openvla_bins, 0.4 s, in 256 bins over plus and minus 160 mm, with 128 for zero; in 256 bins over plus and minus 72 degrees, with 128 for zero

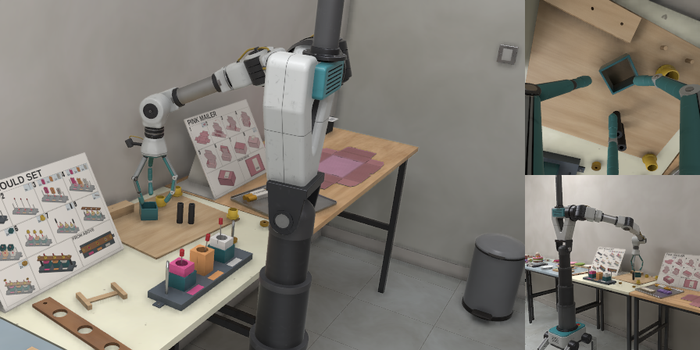R -347 70 2058, -8 93 35, 66 -21 72, 73, tips 0 -43 199, 37 22 199, -37 22 199. Base. Camera 1705, 9 -93 -35

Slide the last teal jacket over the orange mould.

120 128 136 128 130 129 107 128 128 128 128 128 128 128 128 128 128 128 128
